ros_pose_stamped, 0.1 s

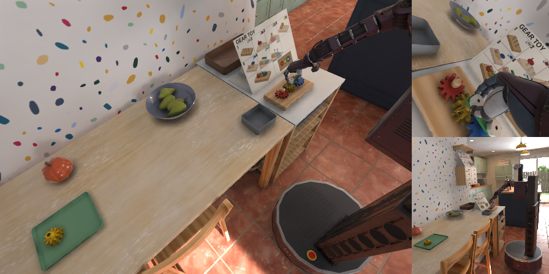R 559 -159 98, 0 0 -100, 90 44 0, 21, tips 14 22 105, 20 56 106, 5 57 105, -8 34 49, -18 34 45. Base. Camera 54 605 809, 54 -25 -81, -55 -83 -11
pose: {position: {x: 0.5587, y: -0.1592, z: 0.0981}, orientation: {x: 0.528, y: 0.849, z: -0.001, w: 0.001}}
gripper: {position: 0.0213}
thumb: {thumb_x: 0.0135, thumb_y: 0.0222, thumb_z: 0.1045}
index: {index_x: 0.0197, index_y: 0.0557, index_z: 0.1057}
middle: {middle_x: 0.0052, middle_y: 0.0566, middle_z: 0.1051}
ring: {ring_x: -0.0079, ring_y: 0.0342, ring_z: 0.0492}
little: {little_x: -0.0177, little_y: 0.0337, little_z: 0.0446}
base: {forward: 0.0000, left: 0.0000, turn_left: 0.000}

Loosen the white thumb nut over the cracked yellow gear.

pose: {position: {x: 0.5590, y: -0.1595, z: 0.0975}, orientation: {x: 0.465, y: 0.885, z: 0.000, w: -0.003}}
gripper: {position: 0.0063}
thumb: {thumb_x: 0.0125, thumb_y: 0.0272, thumb_z: 0.1035}
index: {index_x: 0.0192, index_y: 0.0523, index_z: 0.1047}
middle: {middle_x: 0.0052, middle_y: 0.0547, middle_z: 0.1047}
ring: {ring_x: -0.0085, ring_y: 0.0350, ring_z: 0.0495}
little: {little_x: -0.0174, little_y: 0.0338, little_z: 0.0446}
base: {forward: -0.0001, left: -0.0001, turn_left: 0.000}
